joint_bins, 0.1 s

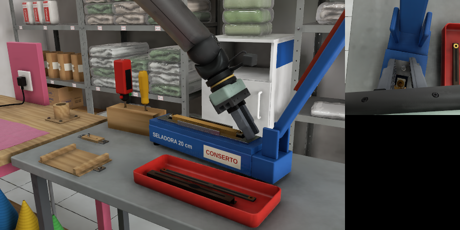R joints 46 60 14 72 -60 47 -80, 519 -520 897, -9 -54 -84, -99 17 0, 22. Torso joints 577. Base. Camera -240 -616 1169, 89 34 -29, 35 -94 -3

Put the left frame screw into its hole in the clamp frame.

130 126 131 129 126 130 128 51 128 128 128 128
